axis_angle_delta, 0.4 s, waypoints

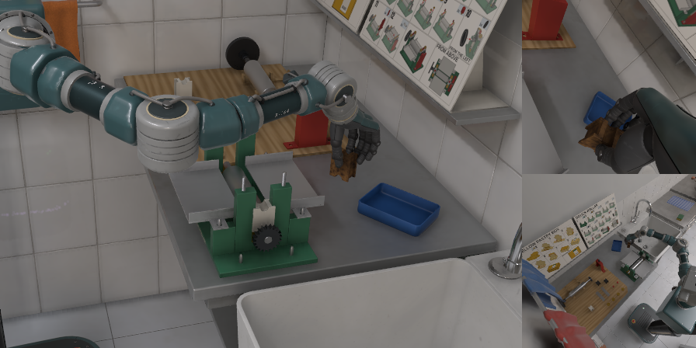R 644 -317 1022, 1 1 -100, 87 49 1, 25, tips 15 28 124, 21 67 125, 4 68 125, -12 61 121, -28 65 109. Base. Camera -5 -1449 1739, 33 79 -51, 93 -35 6

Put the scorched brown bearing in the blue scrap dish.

position: 8.5 0.6 -4.1; rotation: 0.00 0.00 -1.00 26.8; gripper: 1.0; thumb: 0.1 1.4 -0.4; index: -0.1 -0.9 -0.3; middle: 0.0 -0.6 -0.2; ring: 0.0 0.0 0.0; little: 0.0 0.0 0.0
base: 0.0 0.0 0.0
